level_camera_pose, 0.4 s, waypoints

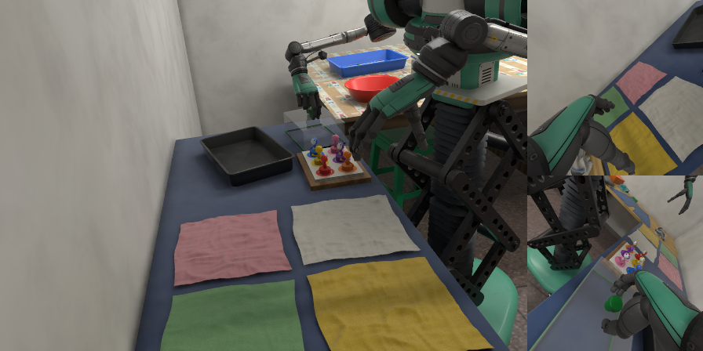R 110 512 1491, 0 100 2, 26 2 -96, 51, tips 15 13 125, 24 80 126, 7 80 126, -10 40 66, -22 39 59. L 187 331 733, 0 100 1, 100 1 -6, 96, tips 15 12 123, 21 -106 124, 4 -106 125, -13 -107 122, -28 -104 102. Base. Camera 608, -5 44 90, 99 11 0
R528628623500600502526502404051t500500500i500500500m500500500r500500500l500500500 L547583433500600501600501494096t500500500i500500500m500500500r500500500l500500500 B500500500

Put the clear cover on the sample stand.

R528628623500600502526502403047t500504500i500498500m500498499l500500499
